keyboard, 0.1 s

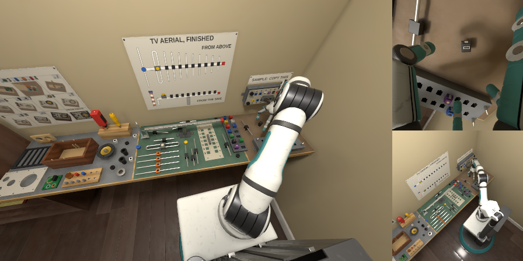R 493 652 639, 0 100 -1, 96 0 -30, 117, tips 0 -69 147, 112 -36 130, 38 52 147, -38 52 147, -113 -37 129. Base. Camera 758, 0 77 64, 100 0 0

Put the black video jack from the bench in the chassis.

> f1 w1 q5 x17 thumb 0 3 0 middle -2 -3 0 ring 2 -3 0
